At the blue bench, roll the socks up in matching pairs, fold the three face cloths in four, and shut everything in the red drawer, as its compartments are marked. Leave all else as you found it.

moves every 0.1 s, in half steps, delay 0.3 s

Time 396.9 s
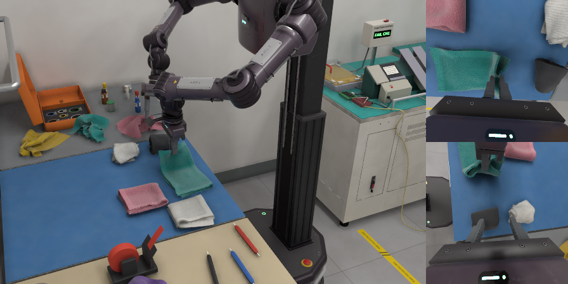C530 R446706652492591459412474459057e470618749 L467720614496600509458490590009e527635561

L524494458511500505500
L523502460509500504500
L523510460509500504500
L522518462509500504500
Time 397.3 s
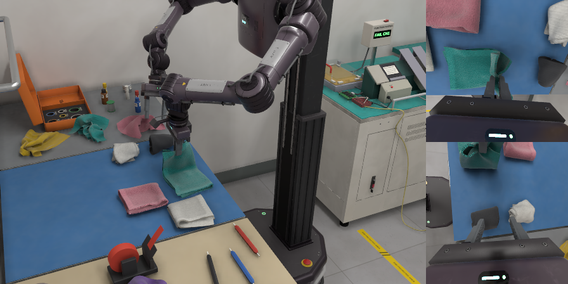C530 R446706652492591459412474460057e470618749 L472717605493598516458483589009e538634551

L522524464509500504500
L521530466507500503500
L520532467507500503500
L518534471505500503500
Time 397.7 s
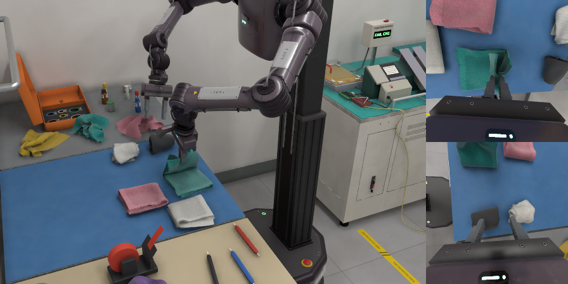C530 R446706652492591459412474460057e470618749 L476719598490597522459476588009e545634547

L517536473505500504500
L520538476
L518534475
L513520486
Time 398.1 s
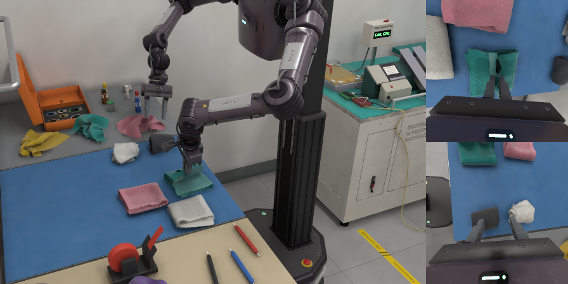C530 R446706652492591459412474460057e470618749 L480727590488595527460470587009e554635544

hold
L503500499
hold
hold
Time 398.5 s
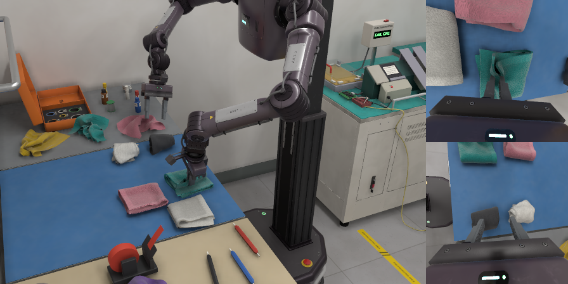C530 R446706652492591459412474460057e470618749 L483733586487595528460469586009e556636544

hold
L505496494500500500520
L508494488500500500540
L510494485500500500540
L509494486500500500540
L506494492500500500540
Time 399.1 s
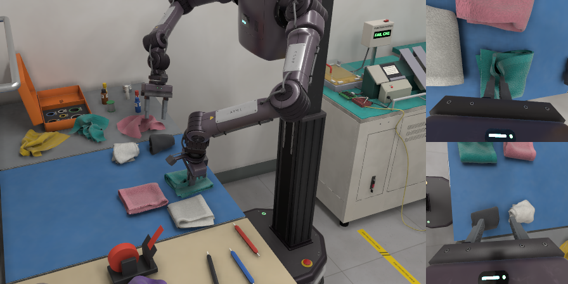C530 R446706652492591459412474460057e470618749 L483733585487595528460469586009e557635543

L504496495500500500527
L503496495
L503492495
L504482495
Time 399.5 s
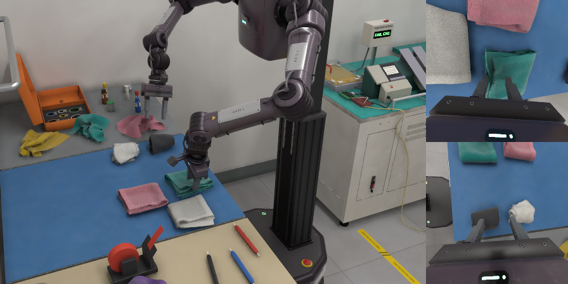C530 R446706652492591459412474459057e470618749 L485732582487595528460469586049e558634542

L505470494
L506458492
L507448490499500502500
L509442486490496511500
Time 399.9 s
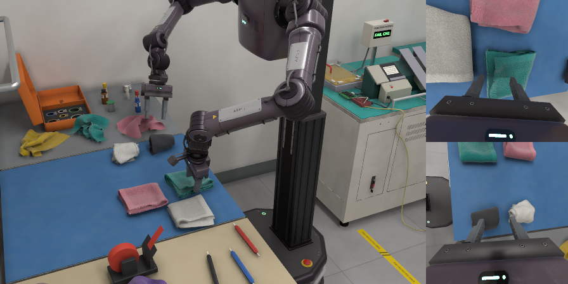C530 R446706652492591459412474459057e470618749 L485729581487595528460469586058e560633541

L508438484483492521500
L510442487482490525500
L510450489482490525500
L507472494488494516500
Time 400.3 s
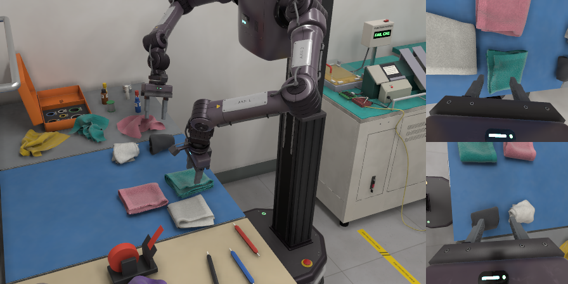C530 R446706652493591459412474459057e470618749 L486718578481595523460471587058e568627536

L501490498
hold
L500500500
L502502496501502498486
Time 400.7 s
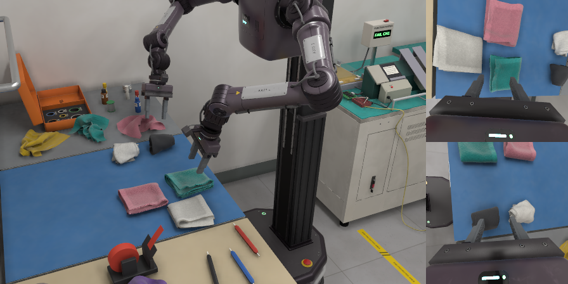C530 R446706652492591459412474460057e470618749 L488709576466593511459475588058e575623534

L502518472497502488500
L502534445491502476472
L498546424490502471500e437512508
L497552417488502470462e430510511
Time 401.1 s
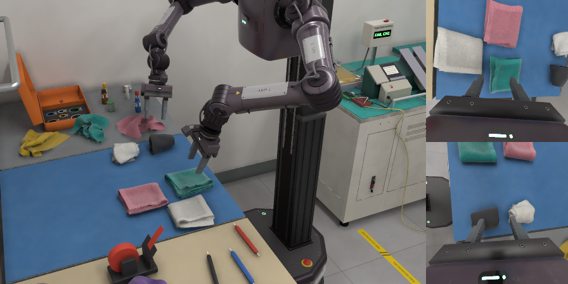C530 R446706652492591459412474459057e470618749 L487710575468594511459475588058e573624534

L498550424488504470500
L505546443490504471500
L506542465
L505538480497500496500
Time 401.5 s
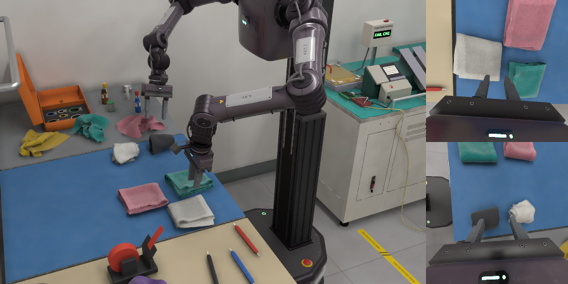C530 R446706652492591459412474459057e470618749 L486721558489599504457492590018e559626537

L506538487
L502534490
L503526493
L502518496
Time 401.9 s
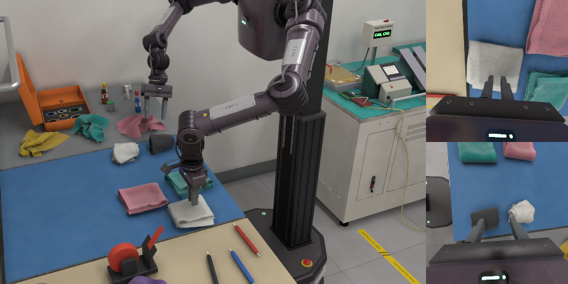C530 R446706652492591459412474460057e470618749 L487731551500600500458500591016e554630540

L502508501
L502502505
L499502511
L498502514
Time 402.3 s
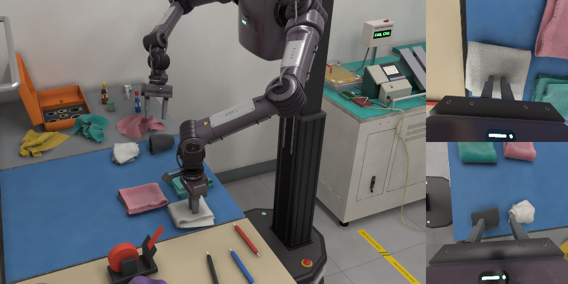C530 R446706652492591459412474460057e470618749 L487736549500600500458500591016e553631541

L498502519
L497502521
L498500519
L499498515
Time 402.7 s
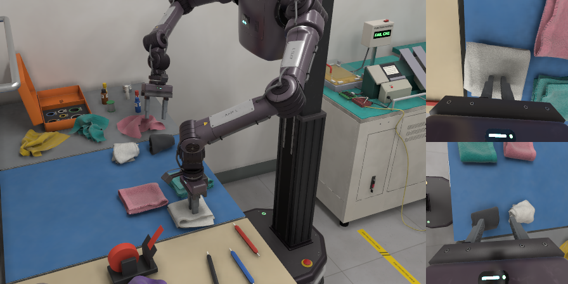C530 R446706652492591459412474459057e470618749 L487736551500600500458500591016e553632542

L502486514
L505470513
L507458512
L509454509500502500503
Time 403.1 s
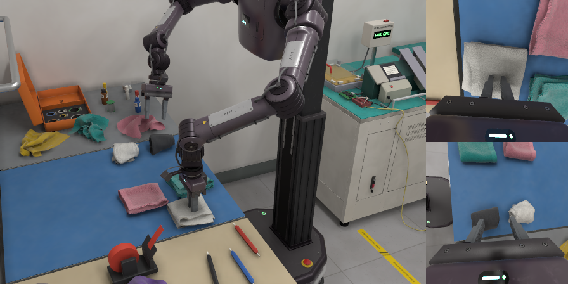C530 R446706652492591459412474459057e470618749 L486735553500600499458500591016e553632542

L509462509496514505503
L509474509493526510500
L512480512494530513500
L515480511493530514500
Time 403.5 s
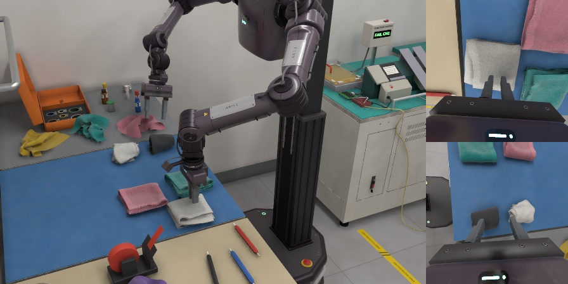C530 R446706652492591459412474460057e470618749 L488727555499600499460500592016e556629539

L515480511491532514500
L514482513491532514504e529478485
L515484516491532514500
L515484514491532514500
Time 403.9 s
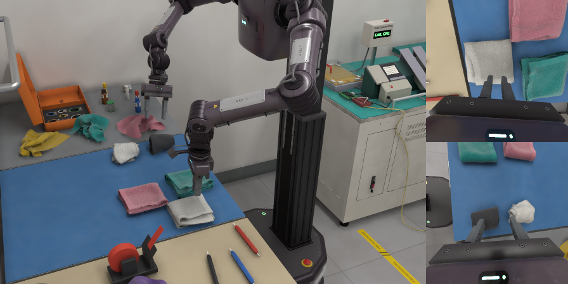C530 R446706652492591459412474460057e470618749 L490722558489599495482503598019e564625536

L516486514491532514500
L516486514493530514503
L516486514493530514500
L516488514491532514500
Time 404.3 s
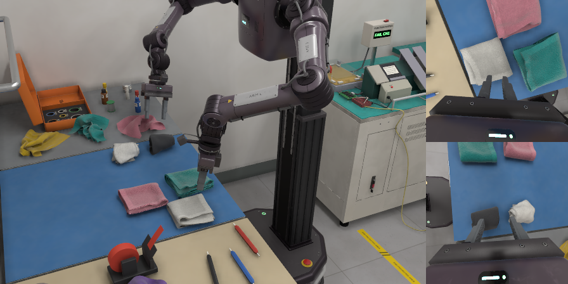C530 R446706652492591459412474459057e470618749 L493719561477597493506509599023e572621533

L512490512491532514500
L510490511491532514504
L510490511491532514500
L507490508494530513500
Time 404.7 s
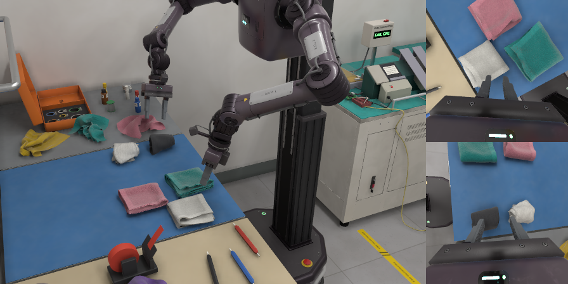C530 R446706652492591459412474459057e470618749 L496716564465593494528517594026e580616532

L505494504497518507500
L502498501498506504500
hold
hold
